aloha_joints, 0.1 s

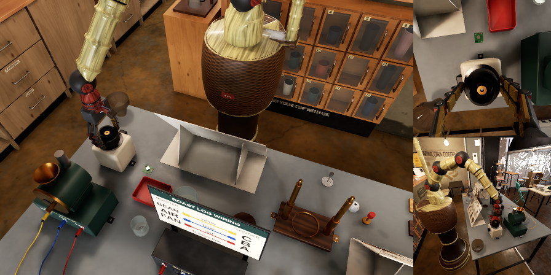R joints 33 44 21 77 0 39 62, 594 -360 159, -1 0 -100, 100 -8 -1, 91. Torso joints 412. Camera 1122 297 1062, -57 -25 -78, -38 92 -2
[0.569, 0.776, 0.358, 1.339, -0.004, 0.674, 1.084, 0.69, 0.412]

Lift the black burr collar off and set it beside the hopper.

[0.570, 0.775, 0.362, 1.335, 0.006, 0.677, 1.546, 0.57, 0.412]
